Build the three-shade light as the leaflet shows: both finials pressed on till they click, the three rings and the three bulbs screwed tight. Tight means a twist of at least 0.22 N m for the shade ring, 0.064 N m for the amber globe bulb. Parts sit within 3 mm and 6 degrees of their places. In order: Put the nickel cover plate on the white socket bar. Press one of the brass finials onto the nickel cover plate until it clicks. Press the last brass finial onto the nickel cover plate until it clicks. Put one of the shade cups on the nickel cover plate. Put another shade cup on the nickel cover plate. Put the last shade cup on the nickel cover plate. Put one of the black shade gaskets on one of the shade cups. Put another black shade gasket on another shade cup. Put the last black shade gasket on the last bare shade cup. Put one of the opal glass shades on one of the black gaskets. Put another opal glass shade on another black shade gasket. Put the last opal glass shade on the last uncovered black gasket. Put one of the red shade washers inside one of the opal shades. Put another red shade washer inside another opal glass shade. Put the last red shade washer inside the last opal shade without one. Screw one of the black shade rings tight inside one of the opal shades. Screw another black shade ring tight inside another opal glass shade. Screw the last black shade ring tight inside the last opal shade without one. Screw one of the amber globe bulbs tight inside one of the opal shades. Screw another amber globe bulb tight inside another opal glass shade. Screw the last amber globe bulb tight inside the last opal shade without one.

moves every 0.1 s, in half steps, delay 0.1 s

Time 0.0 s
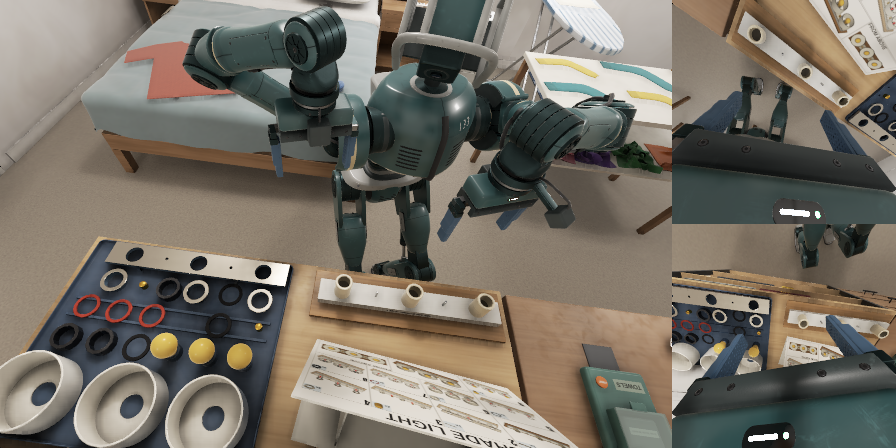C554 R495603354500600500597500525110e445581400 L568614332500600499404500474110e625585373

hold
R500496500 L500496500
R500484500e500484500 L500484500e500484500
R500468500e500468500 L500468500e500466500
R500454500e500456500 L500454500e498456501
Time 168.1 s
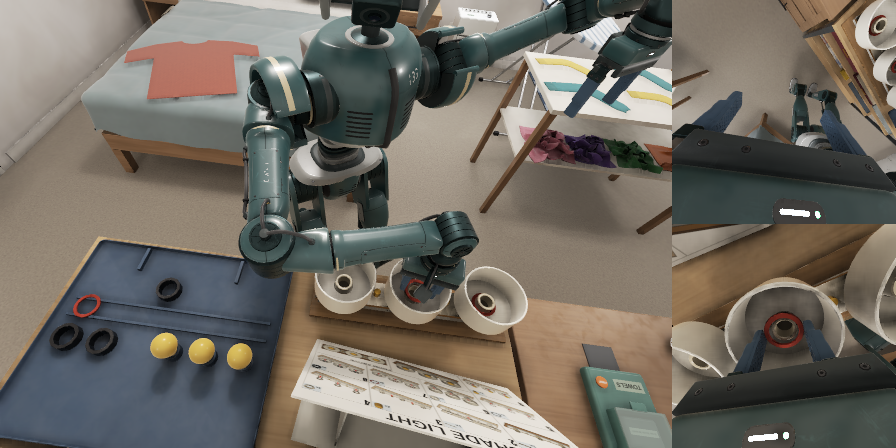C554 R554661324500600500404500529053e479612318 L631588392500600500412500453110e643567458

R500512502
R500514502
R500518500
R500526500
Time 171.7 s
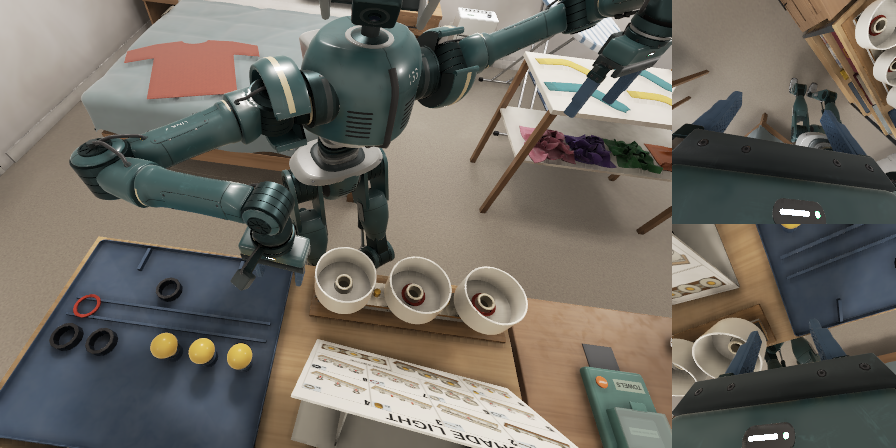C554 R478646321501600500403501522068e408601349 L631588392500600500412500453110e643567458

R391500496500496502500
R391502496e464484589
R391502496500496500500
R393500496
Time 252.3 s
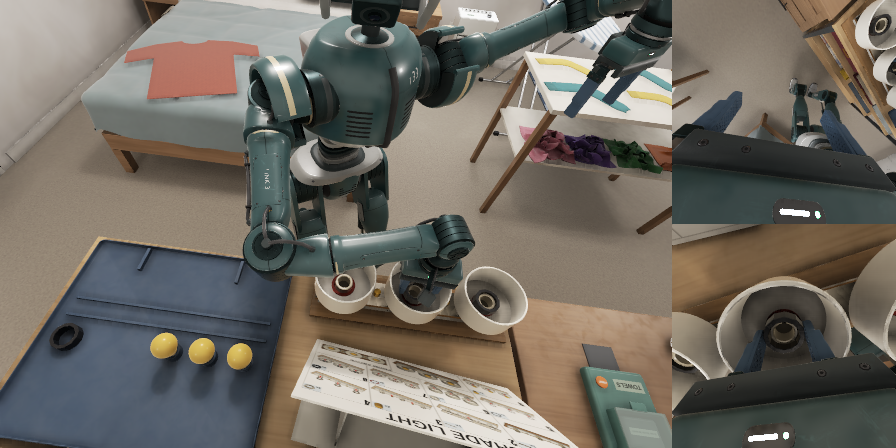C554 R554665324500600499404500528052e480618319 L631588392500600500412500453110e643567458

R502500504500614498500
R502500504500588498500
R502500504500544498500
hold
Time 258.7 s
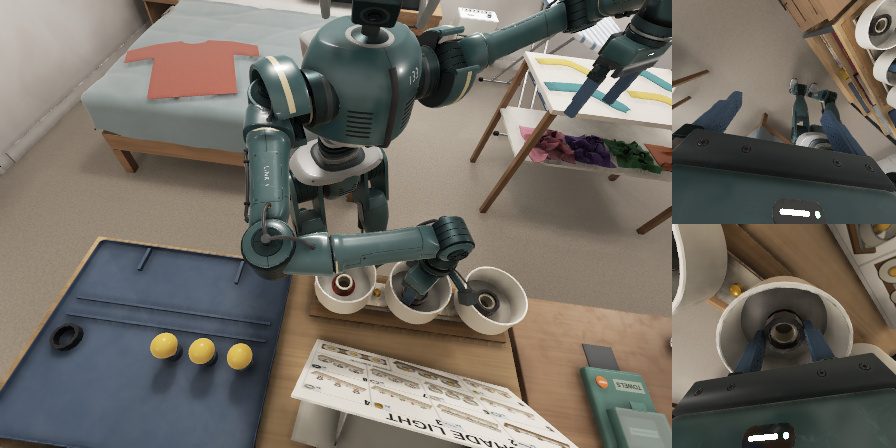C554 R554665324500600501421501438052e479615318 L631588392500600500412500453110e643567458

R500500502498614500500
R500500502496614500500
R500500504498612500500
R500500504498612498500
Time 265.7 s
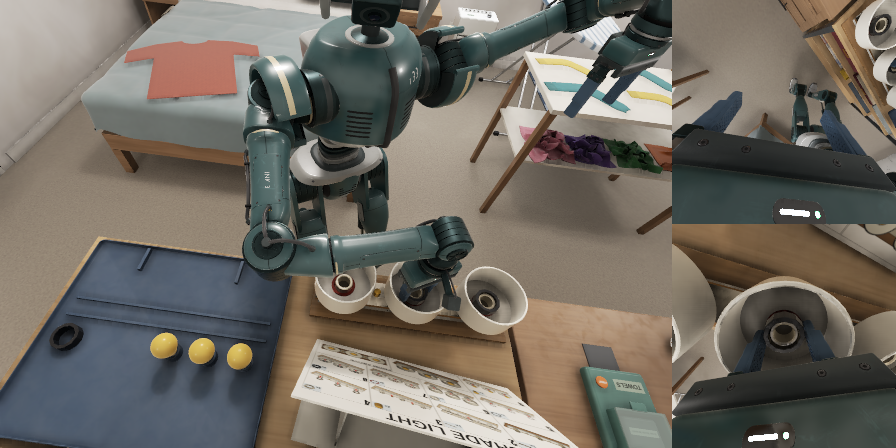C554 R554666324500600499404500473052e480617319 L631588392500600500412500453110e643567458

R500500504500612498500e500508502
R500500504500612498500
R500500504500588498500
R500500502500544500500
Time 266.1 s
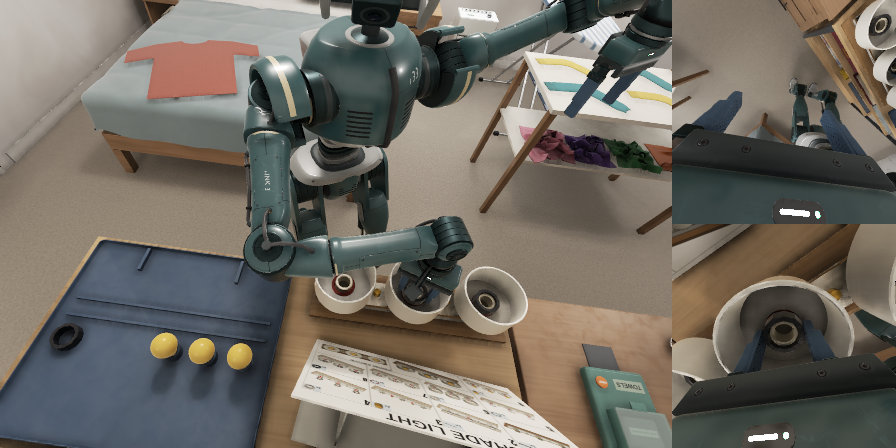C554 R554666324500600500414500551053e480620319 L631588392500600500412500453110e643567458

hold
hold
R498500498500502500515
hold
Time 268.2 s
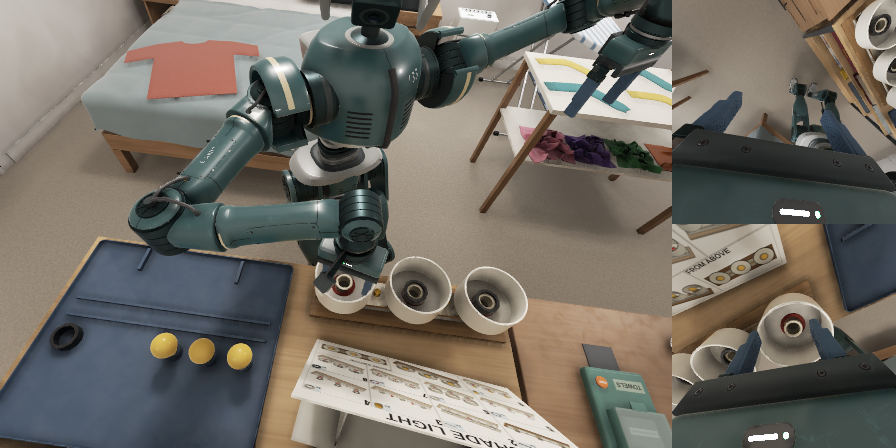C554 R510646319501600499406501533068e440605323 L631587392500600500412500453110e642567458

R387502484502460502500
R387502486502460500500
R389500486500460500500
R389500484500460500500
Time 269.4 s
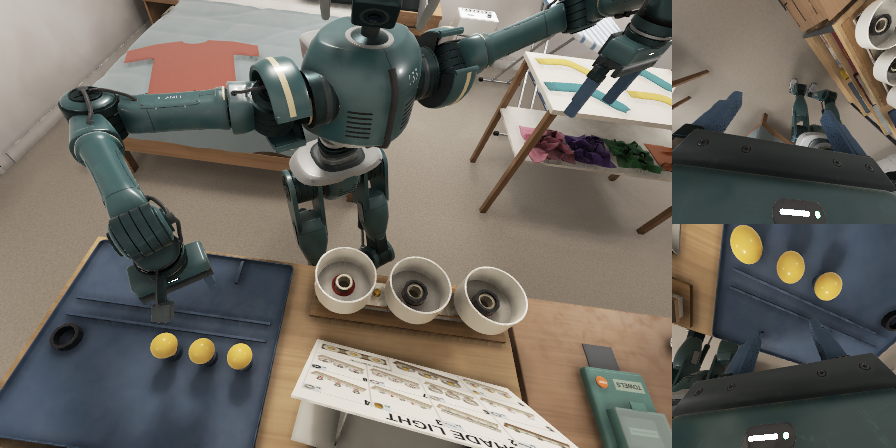C554 R438646309500600500415500447068e398595371 L631588392500600500412500453110e642567458

R387500484500460500500e492498531
R387502484500458500500
R389502484498458500500
R389502484498460502500
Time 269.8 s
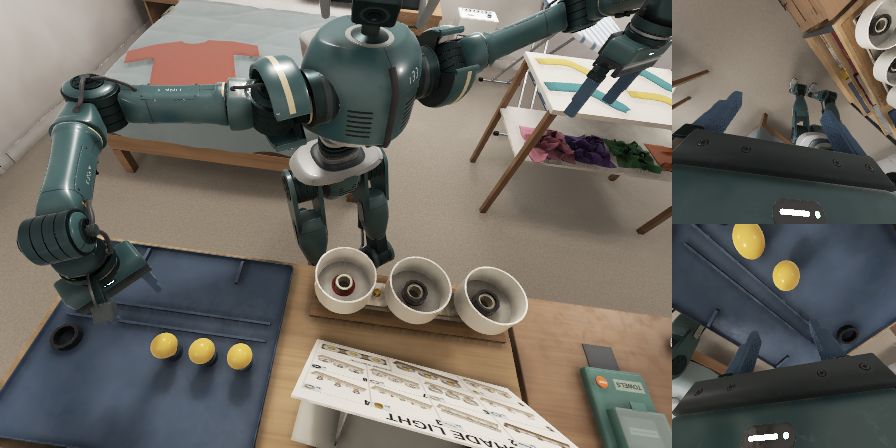C554 R413646306501600500434501425068e396593378 L631588392500600500412500453110e643567458

R389500484500462502500
R389500484500466500500
R389502484498470500500
R388510482498480502500e508512467
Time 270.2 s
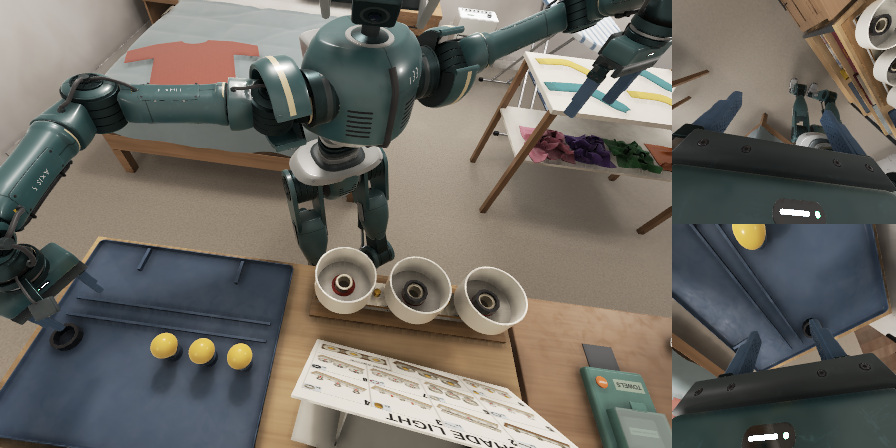C554 R389646302501600500456500410068e396593378 L631588392500600500412500453110e643567458

R395522484500488502500e511516457
R419550486e511520455
R447578488
R475588492
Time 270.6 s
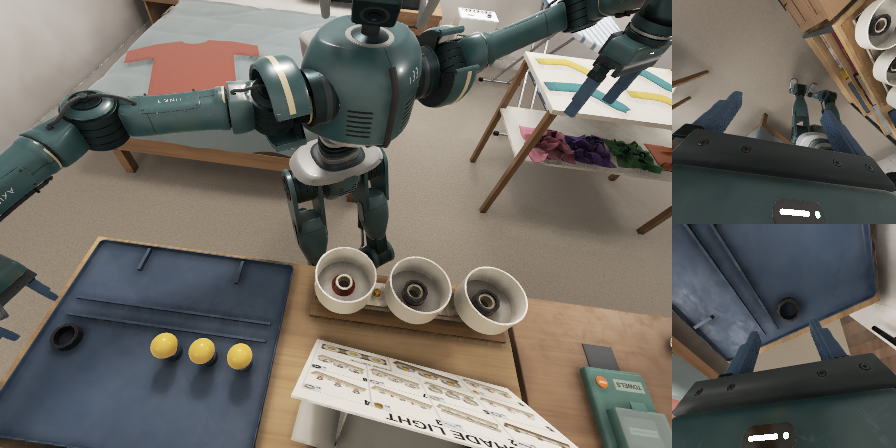C554 R369654300501600500463500407068e398596370 L631587392500600500412500453110e643566458

R494582496
R500562498
R500540500
R502520500
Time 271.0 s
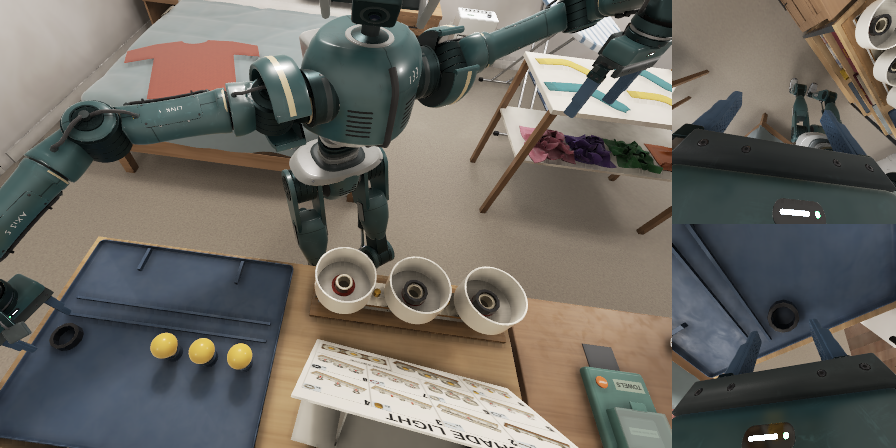C554 R367670299500600500463500407068e400598365 L631588392500600500412500453110e643567458

hold
hold
hold
hold
R502514500
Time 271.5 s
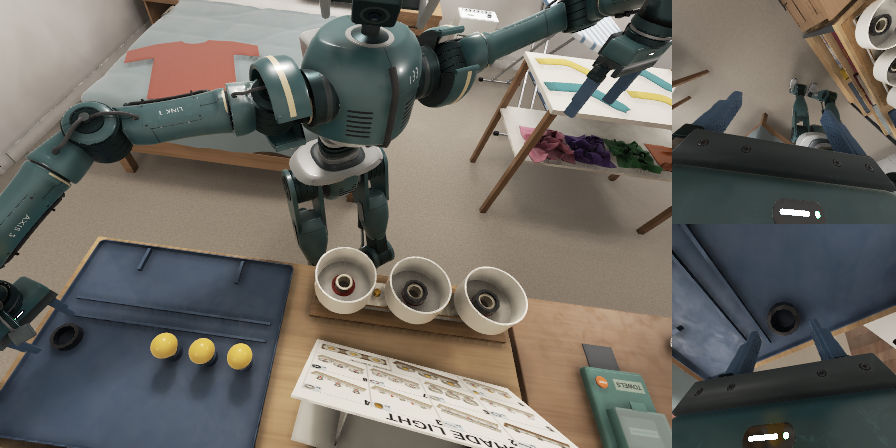C554 R367671299500600500463500407068e400598364 L631588392500600500412500453110e643567458

R502530500
R502540500500498500500
R502542500
R502534500
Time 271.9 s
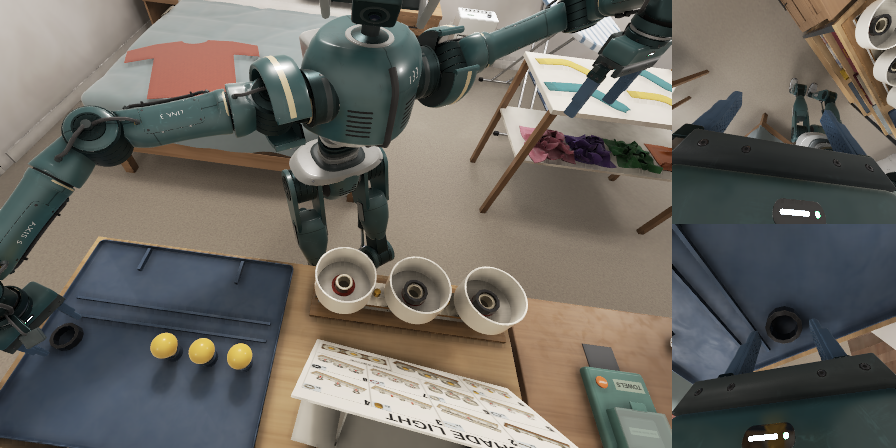C554 R367678299500600500464500407068e401599363 L631588392500600500412500453110e643567458

R500524500
hold
hold
R500500500
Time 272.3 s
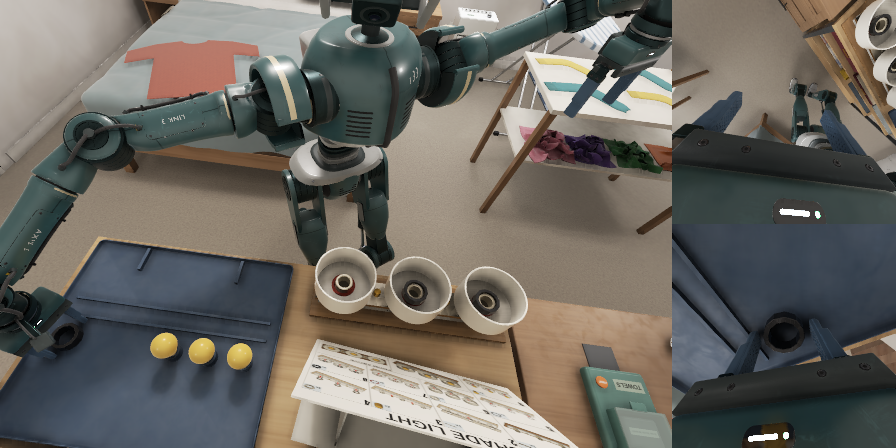C554 R368682299500600500464500407068e402600360 L631588392500600500412500453110e643567458

hold
hold
hold
R500500500500500500473
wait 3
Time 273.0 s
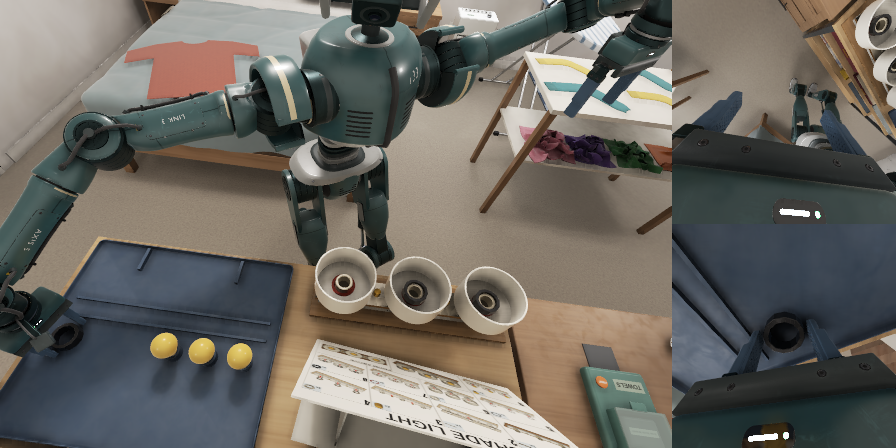C554 R368682299500600500464500407057e402600360 L631588392500600500412500453110e643567458

hold
hold
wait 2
R500482500
R500462500
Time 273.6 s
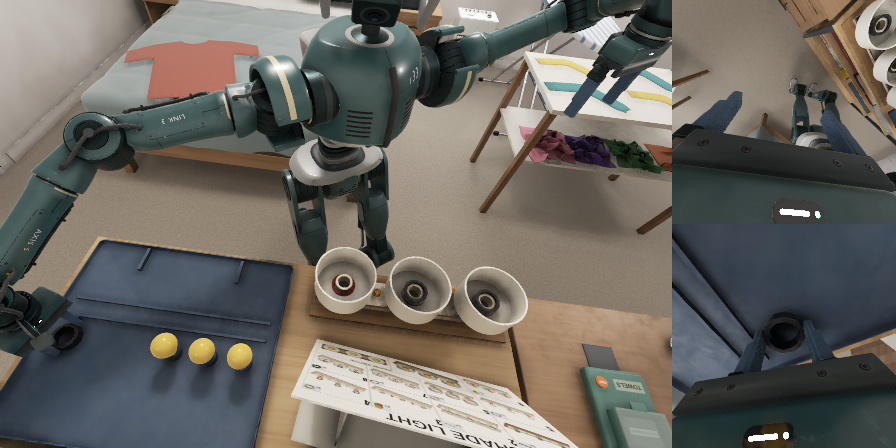C554 R368682299500600500464500407051e402600360 L631588392500600500412500453110e643567458

R500438500
R500420500
R500404502
R506398502
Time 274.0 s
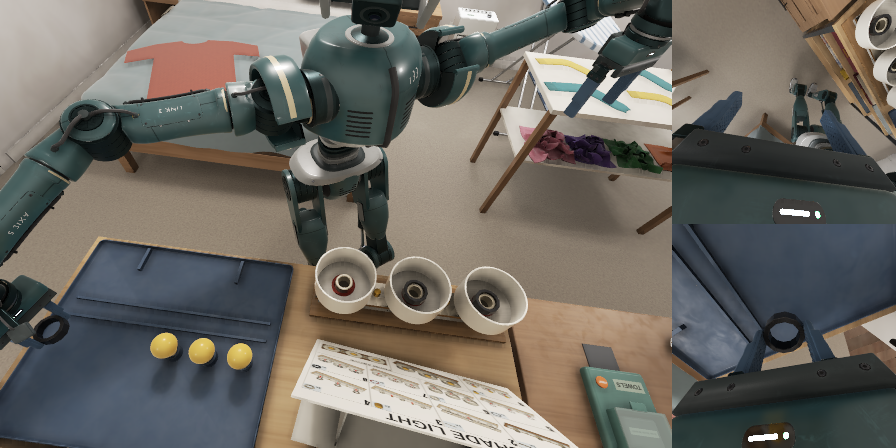C554 R367667299500600500464500407051e400598365 L631588392500600500412500453110e643567458

R529410506e490490533
R555428510500498500500e487494537
R581456516500488500500
R600480519500474500500
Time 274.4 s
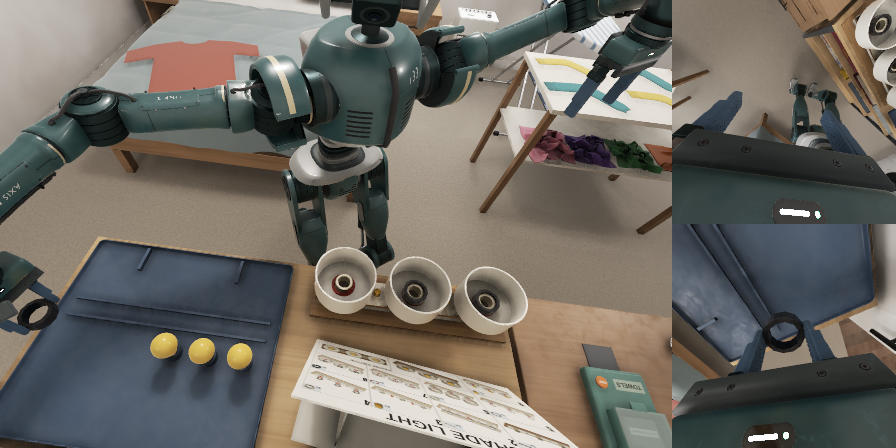C554 R375649301500600499465499406051e397595372 L631587392500600500412500453110e643566458

R606496520502454498500
R604498518502438498500
R600500519502430498500
R596502519502428498500e499502508
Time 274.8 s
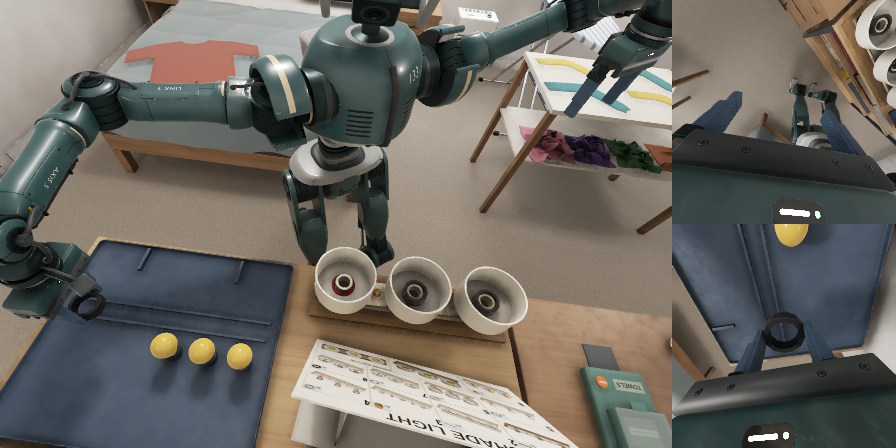C554 R397648305499600499501499400051e396593380 L631588392500600500412500453110e643566458

R594502517502426498500e500506500
R593502515500426498500e500506498
R594500517500428498500e501502492
R594500517500428498500e503504484
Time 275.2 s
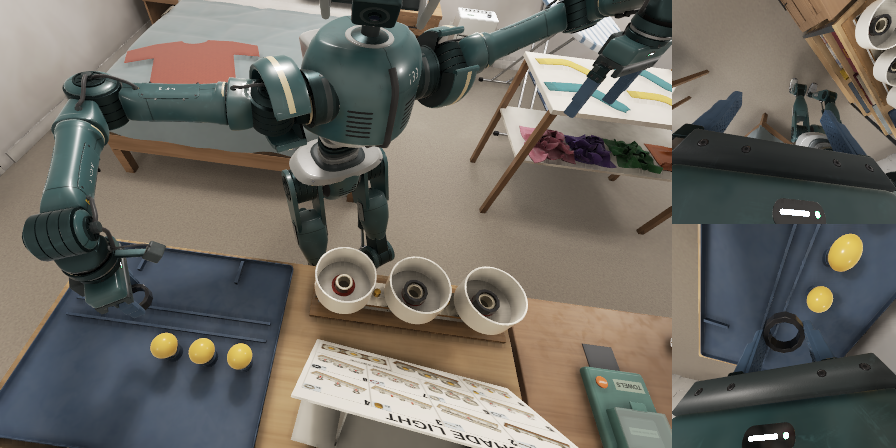C554 R417648308500600499552500415051e395593381 L631587392500600500412500453110e643567458

R592500517502428500500e504508476
R591500515500428500500
R591500515500428500500
R592500517500428500500
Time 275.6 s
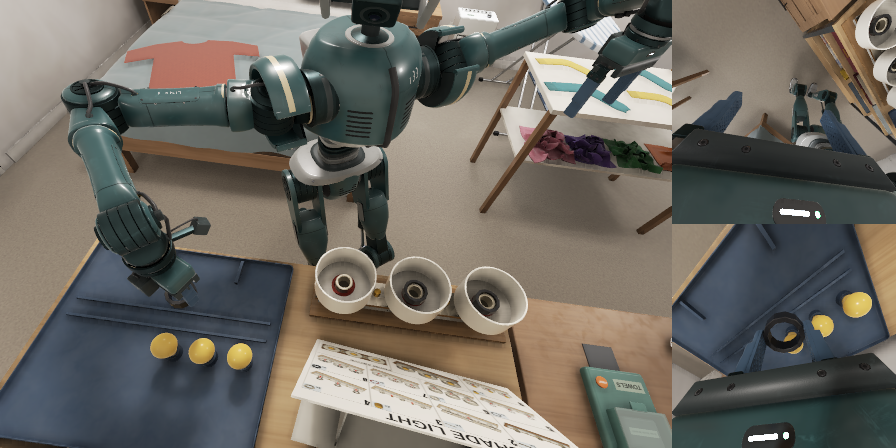C554 R437648312499600499589500454051e396595376 L631588392500600500412500453110e643567458

R592500517502428500500
R592500517502428498500
R591500515500428498500
R591500515500428500500
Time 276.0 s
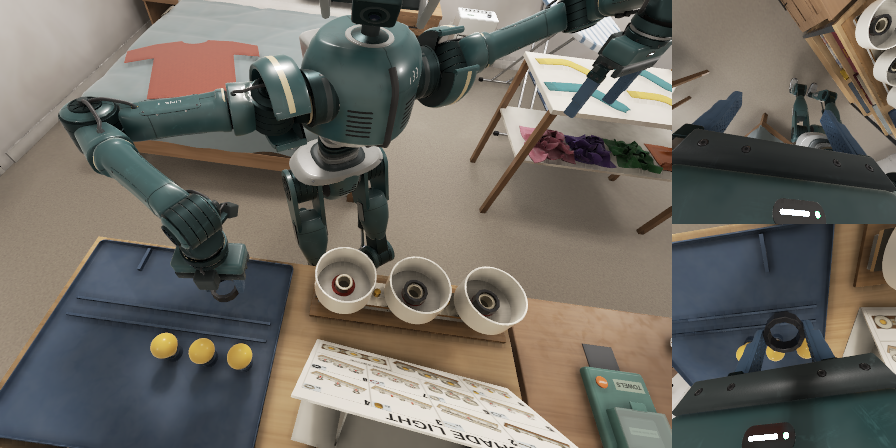C554 R457648316500600500600500506051e399596366 L631588392500600500412500453110e643567458

R590500517500430500500
R592500517500430500500
R591498515500428500500
R591500515500428500500
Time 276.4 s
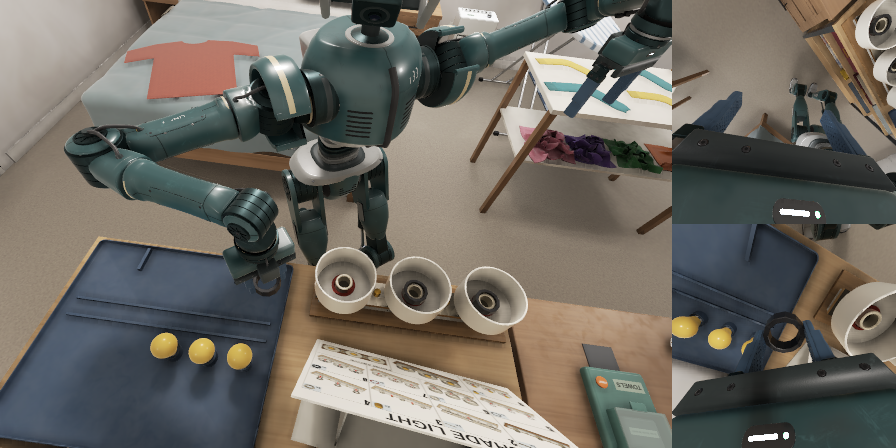C554 R476648319500600499583501556051e407600351 L631588392500600500412500453110e643567458

R591500515500428500500e569512425
R594500517500430500500
R600498517500440500500
R602500519500452500500
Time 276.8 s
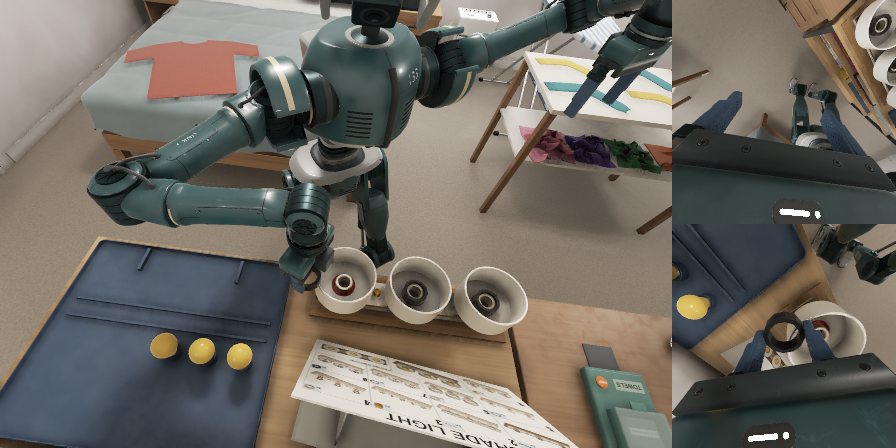C554 R497648323500600499543501590051e421603335 L631588392500600500412500453110e643567458

R594502517500470500500
R579504514500488500500
R557504510
R537504507
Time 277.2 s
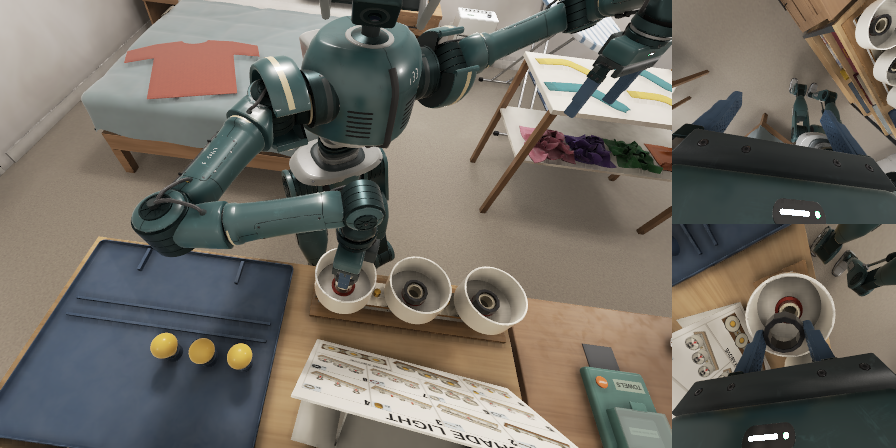C554 R517649327499600500526501597051e443606322 L631588392500600500412500453110e643567458

R516502503500500498500
R504502502
R500500500
hold
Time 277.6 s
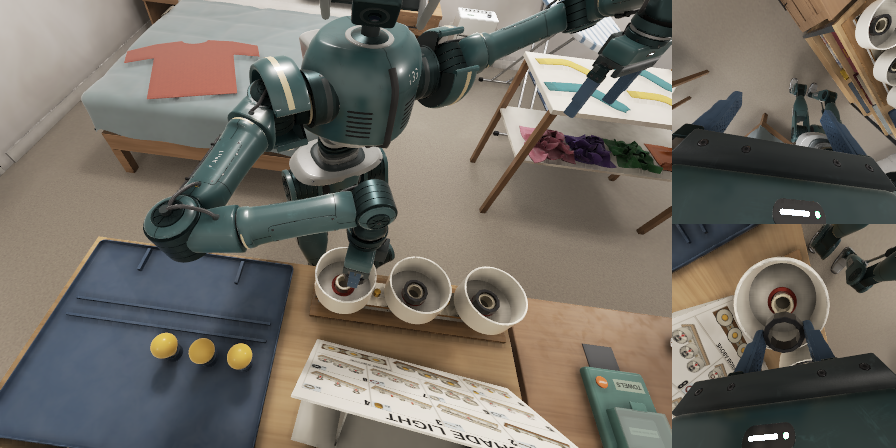C554 R519649327500600500526500597051e445607321 L631588392500600500412500453110e643567458

hold
R492512503
R484526505
R480540507
R480546507
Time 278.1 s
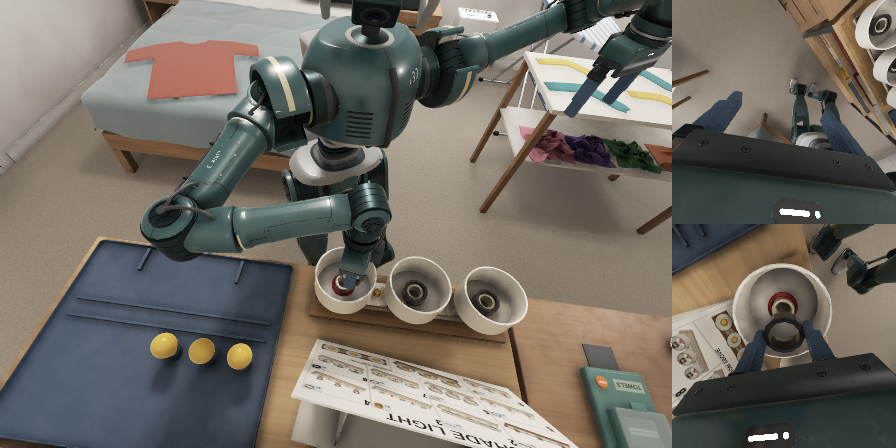C554 R517653328500600499526500597051e443608322 L631588392500600500412500453110e643567458

R486544505
R494534502
R500526500
R500522500
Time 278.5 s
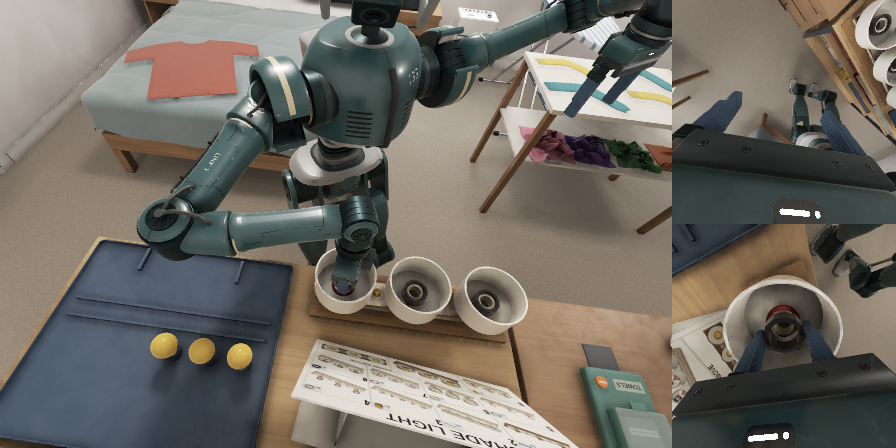C554 R514661329500600500526500597051e440611324 L631588392500600500412500453110e643567458

R500512500
hold
hold
R502508500500546498500e498496500
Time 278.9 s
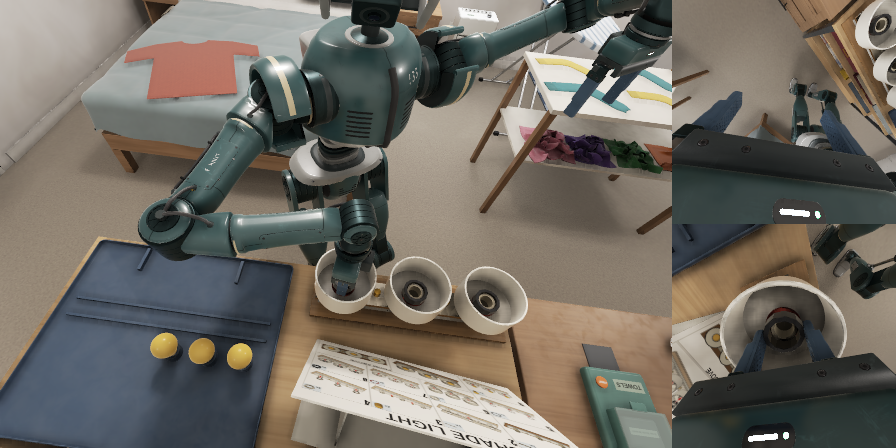C554 R514662329500600499526501597052e440612324 L631587392500600500412500453110e643567458

R502508500500592498500
R500508500500612498500
R500508500498614498500
R500506500498616498500
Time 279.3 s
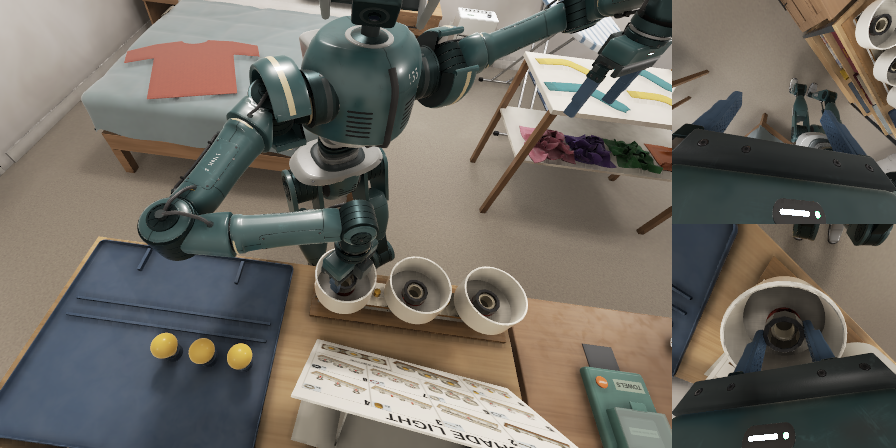C554 R514663329500600500578500563052e440612324 L631588392500600500412500453110e643567458

R500506500498616498500
R500506500498614500500
R500506500498614498500
R500506500498616498500
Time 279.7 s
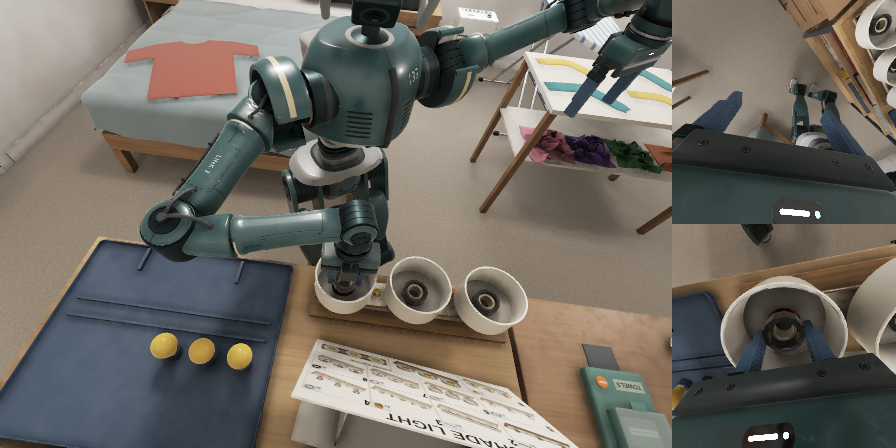C554 R514663329500600500599500484052e440614324 L631588392500600500412500453110e643567458

R500506500498616498500
R500506500498614498500
R500506500498614498500e500502502
R500504500498614498500
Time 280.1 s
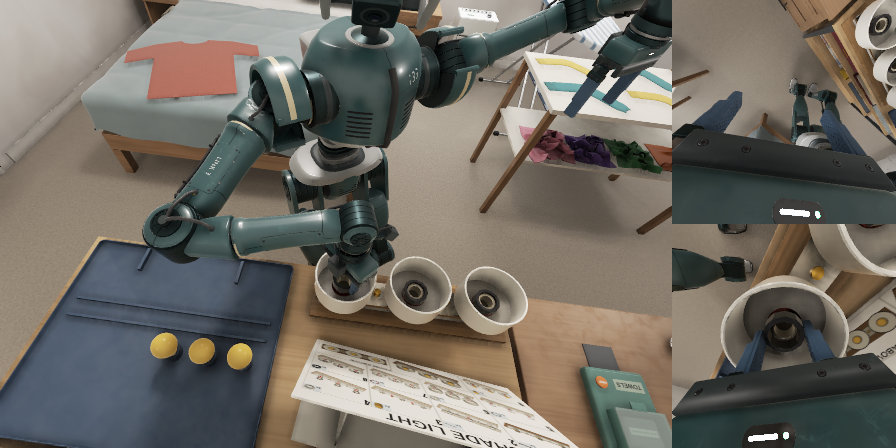C554 R514663329500600500554500416051e440616325 L631588392500600500412500453110e643567458

R500504500498616498500
R500504500496616498500
R500504500496614500500
R500504500496614500500
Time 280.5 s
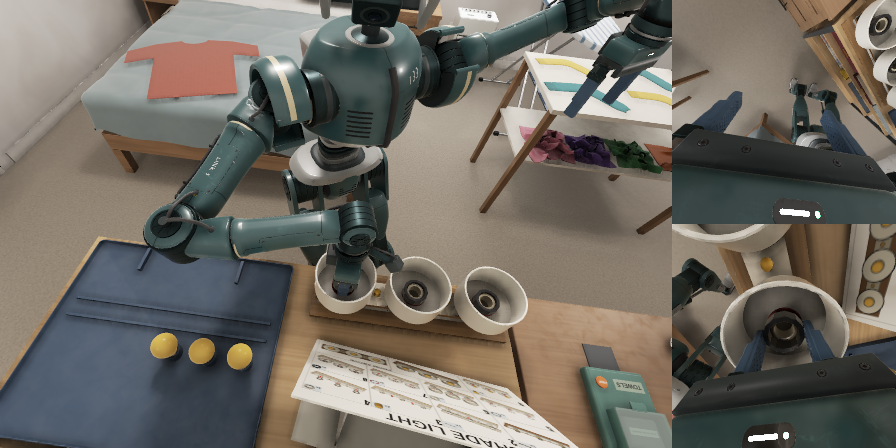C554 R514663329500600501474501404052e440617325 L631588392500600500412500453110e643567458

R500504500496614500500
R500504500496616500500
R500504500498616500500
R500504500498614500500e504502500
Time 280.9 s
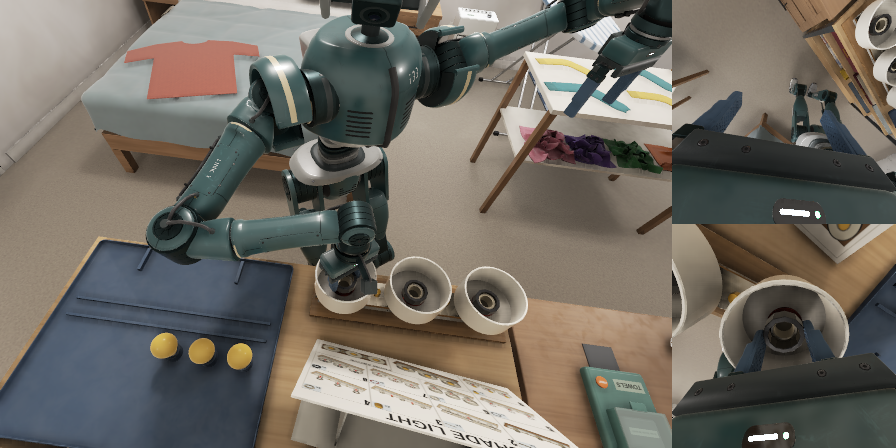C554 R514663329501600500411501455051e440619326 L631588392500600500412500453110e643567458

R500502500498614502500
R502502500498614502500
R502502500498614500500
R502502500498614500500
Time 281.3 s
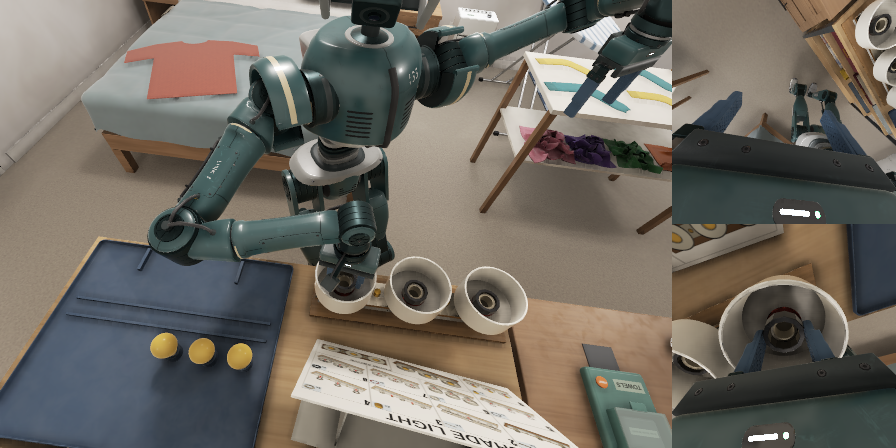C554 R514663328501600500407500536051e440620326 L631587392500600500412500453110e643567458

R500502500498608500500
R502502500498568500500
R502502500500526500500
hold
